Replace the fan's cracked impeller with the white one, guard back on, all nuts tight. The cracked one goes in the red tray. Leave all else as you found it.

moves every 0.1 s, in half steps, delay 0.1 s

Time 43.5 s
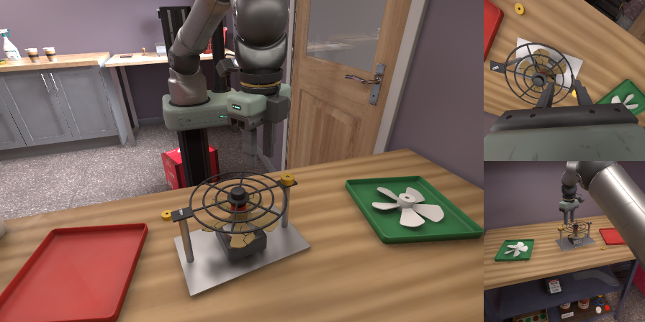C530 R509559357500600501571500571040e491481444

R550500490499516498500
R532500495
R517500497
hold
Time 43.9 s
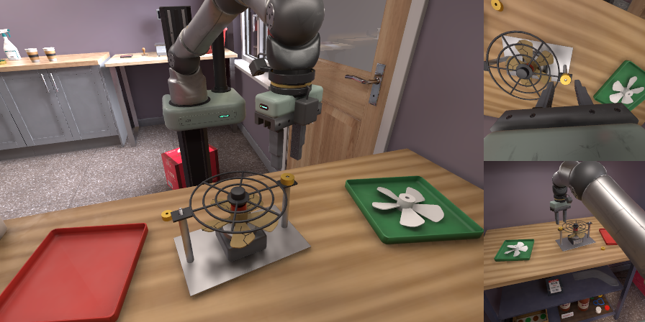C530 R518559355500600500578499562040e495488442

hold
hold
hold
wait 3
R500516500
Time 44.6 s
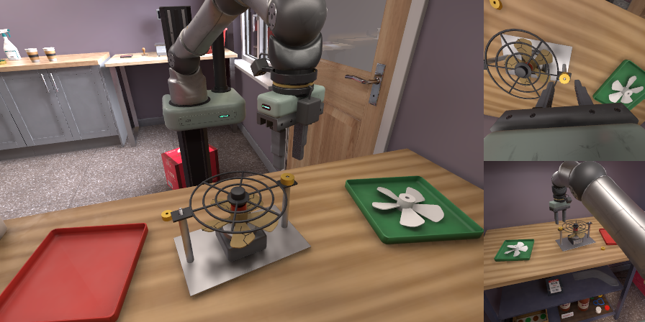C530 R519559355501600500578499562040e495489441

R501530502
R503540501499500503500
R502538499
R500530500500500500500
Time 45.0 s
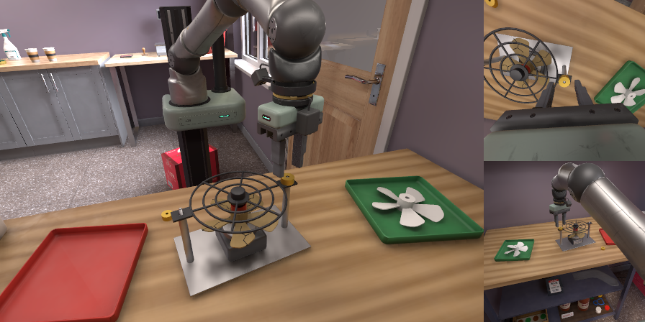C530 R519565355500600500578500562040e496490441

R497518499
hold
hold
R501500502500500500460
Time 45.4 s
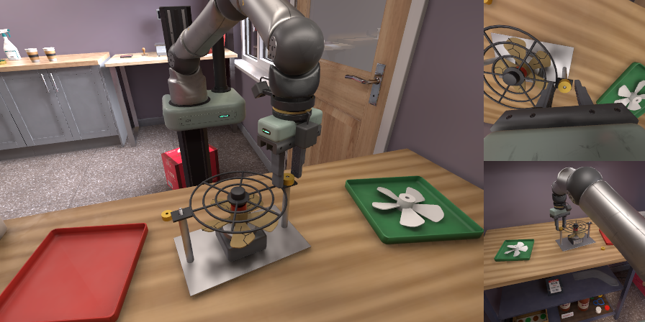C530 R519570355500600500578500562040e497492441

hold
hold
hold
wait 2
R502500499500450500500
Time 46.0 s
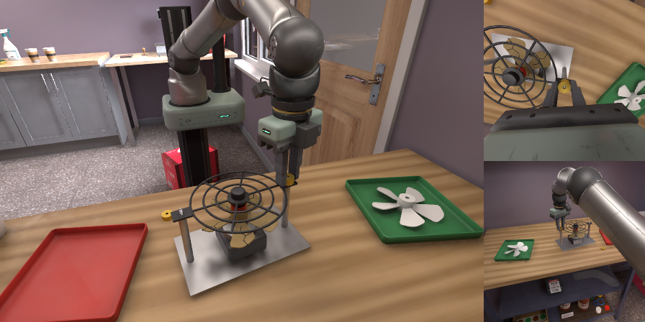C530 R519570355500600500578500562024e497492441

R502500499500400500500
R500500500500386500500
R500500500502384499500
R500500500502382499500
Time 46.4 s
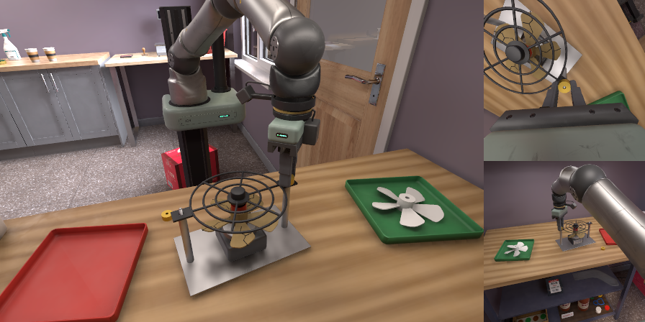C530 R519570355499600500530500595023e494490440

R500500500502384499500
R500500500502384499500
R500500500502384499500
R500500500502382499500
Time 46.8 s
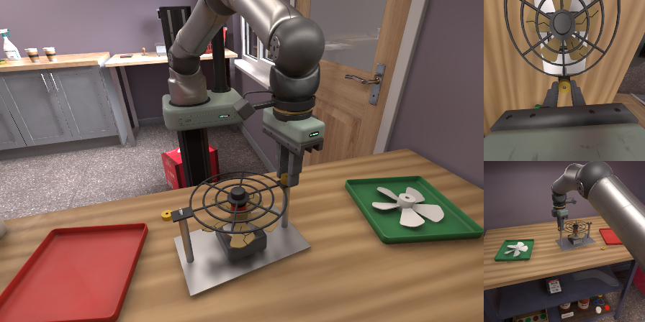C530 R519570355499600500435500576023e488488437

R500500500502382499500
R500500500500384500500
R500500500500384500500
R500500500500382500500
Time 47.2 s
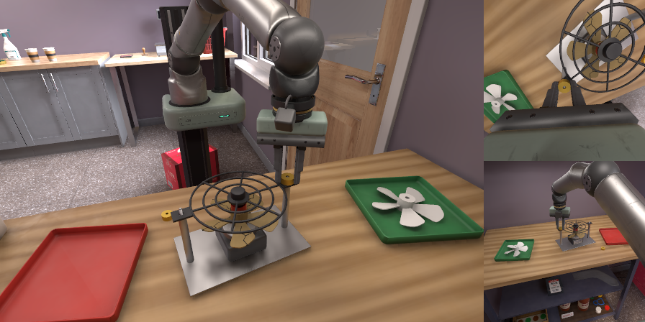C530 R519570355500600500400500508023e484488435

R500500500500382500500
R500500500500384500500
R500500500500384500500
R500500500500382500500
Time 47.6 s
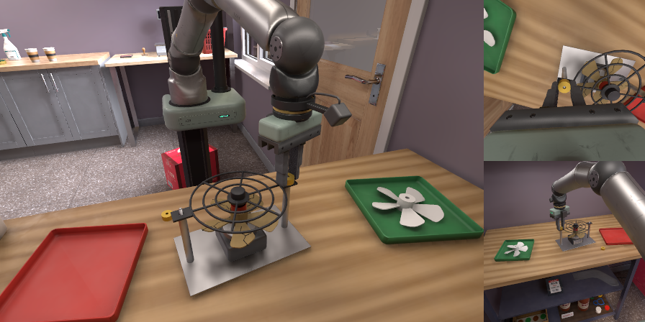C530 R519569355500600500431500427023e480487433

R500500500500382500500
R500500500500384500500
R500500500500384500500
R500500500500384500500
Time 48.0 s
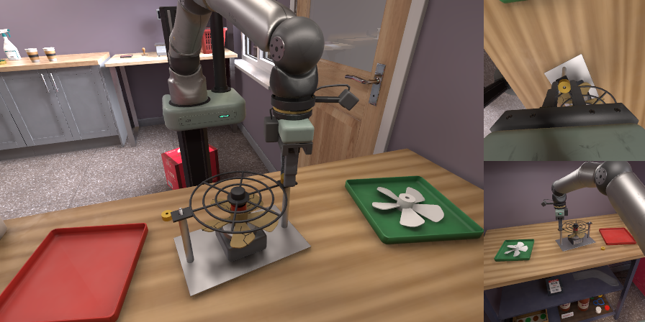C530 R519569355500600500514500401023e475488431

R500500500500382500500
R500500500500382500500
R500500500500392500510
R500500500500434500500
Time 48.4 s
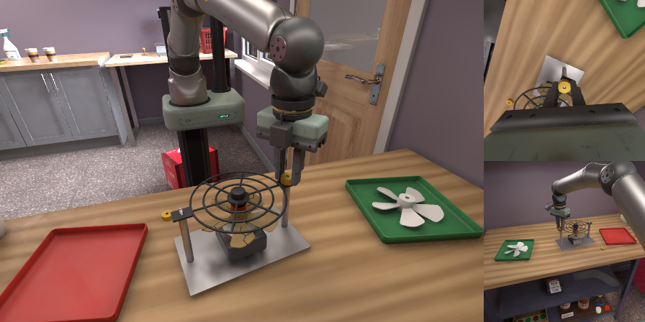C530 R519569355500600500586500450023e470489429

R500500500500478500500
R500500500500496500500
R500500500500508500500
R500500500500550500500
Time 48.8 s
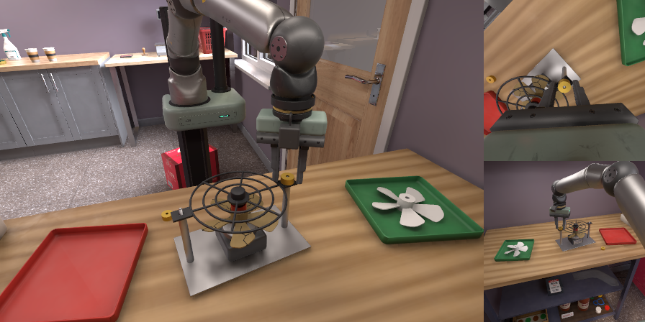C530 R519569355500600500597500478033e469490428

R500500500500594500500
R500500500500614500500
R500500500500618500500
R500500500500618500500
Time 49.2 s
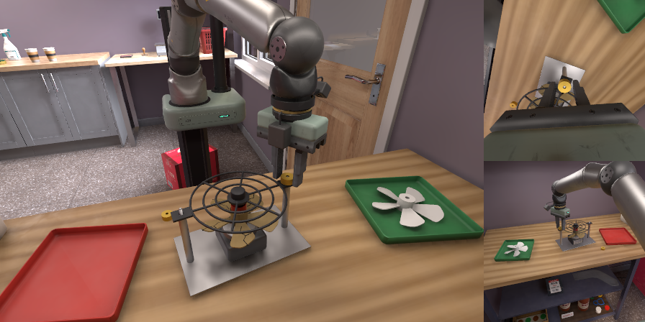C530 R519569355500600500568500427033e472489429

R500500500500616500500
R500500500500616500500
R500500500500616500500
R500500500500616500500
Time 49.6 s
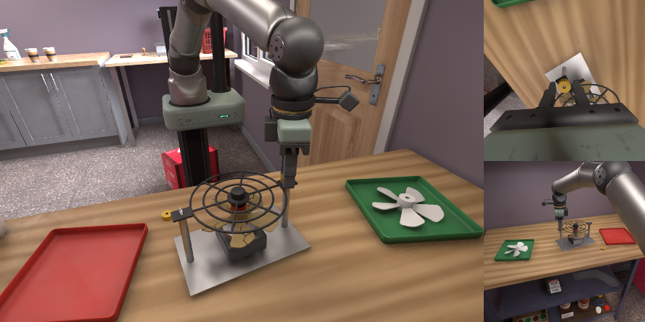C530 R519569355500600500485500401033e476488432

R500500500500618500500
R500500500500618500500
R500500500500616500500
R500500500500616500500
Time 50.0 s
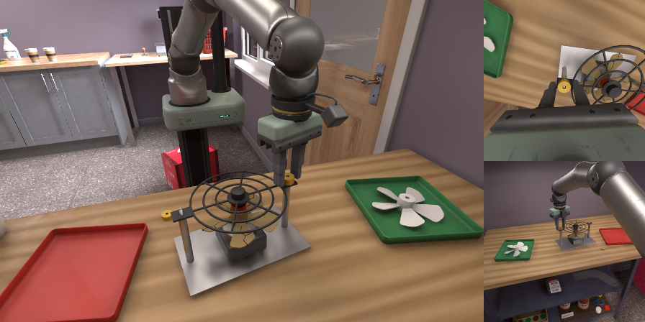C530 R519569355500600500413500450033e481487434

R500500500500616500500
R501500502500616500500
R500500500500616500500
R500500500500618500500
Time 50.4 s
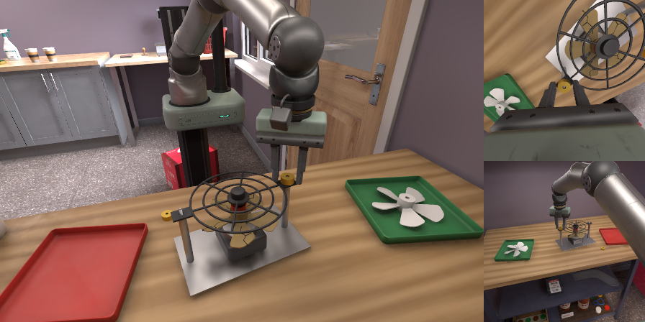C530 R519569355500600500407500536033e486488436

R500500500500618500500
R500500500500616500500
R500500500500616500500
R500500500500616500500
